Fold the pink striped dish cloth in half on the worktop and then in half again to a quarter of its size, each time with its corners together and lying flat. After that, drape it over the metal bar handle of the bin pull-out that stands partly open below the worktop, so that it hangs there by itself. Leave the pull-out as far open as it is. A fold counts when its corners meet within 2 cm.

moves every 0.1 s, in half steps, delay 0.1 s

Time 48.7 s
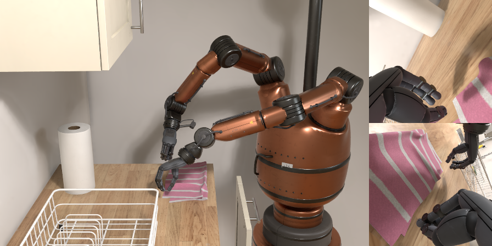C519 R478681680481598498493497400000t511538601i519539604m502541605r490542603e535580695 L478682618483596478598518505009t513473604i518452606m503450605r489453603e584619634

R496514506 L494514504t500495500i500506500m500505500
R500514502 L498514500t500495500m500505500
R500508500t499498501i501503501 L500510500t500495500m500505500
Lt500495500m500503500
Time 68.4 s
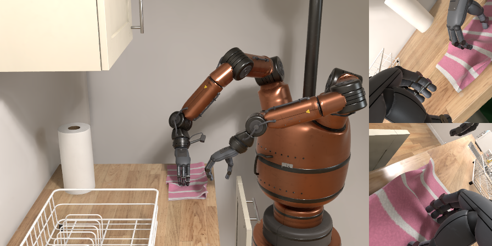C519 R495688646500600499503499400048t513508604i518569605m503570605r490569602e545590683 L524669611495600500600505501039t512487604i518434605m503435605r490434602e624601609

Rt500505500i500495500m500495500r500495500
Rt500505500i500495500m500495500r500495500
Ri500495500m500496500r500495500
Rt500504500i500495500m500496500r500495500
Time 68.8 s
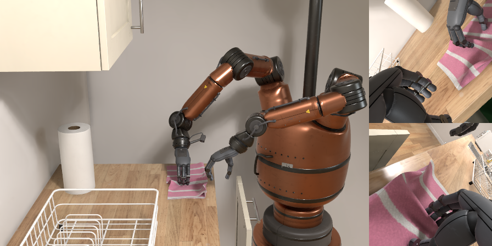C519 R495688646500600499503499400039t513512604i518563605m503564605r490563602e545590683 L524669611495600500600505501039t512487604i518434605m503435605r490434602e624601609

Rt500504500i500495500m500496500r500495500
Rt500505500i500495500m500496500r500495500
Ri500494500m500496500r500495500
Rt500499500i500494500m500496500r500495500
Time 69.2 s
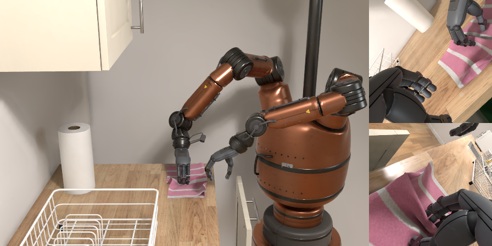C519 R495688646500600499503499400030t512516604i518558605m503559605r490557602e545590683 L524669611495600500600505501039t512487604i518434605m503435605r490434602e624601609

Ri500494500m500496501r500495500
Ri500494499m500496500r500495500
Ri500494499m500495500r500495500
Ri500494500m500495500r500495500
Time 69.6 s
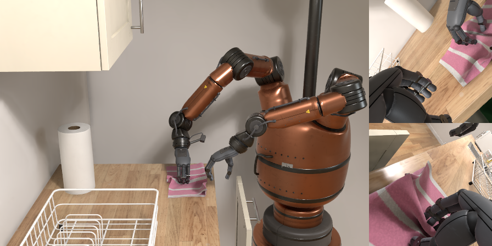C519 R495688646500600499503499400025t512515604i518551605m503554605r490551602e545590683 L524669611495600500600505501039t512487604i518434605m503435605r490434602e624601609

Rm500496500r500495500
Ri500496500m500495500r500495500
Ri500494500m500495500r500495500
Rm500495500r500495500
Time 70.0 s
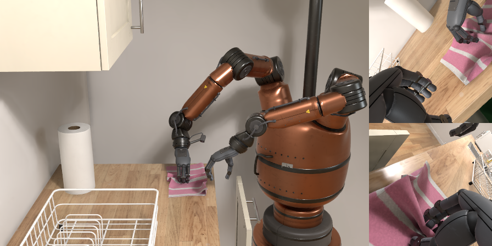C519 R495688646500600499503499400019t512515604i518546605m503548605r490545602e545590683 L524669611495600500600505501039t512487604i518434605m503435605r490434602e624601609

Ri500494499m500495500r500495500
Ri500495498m500495500r500495500
Rm500495500
Rt500503500i499500500m500497500
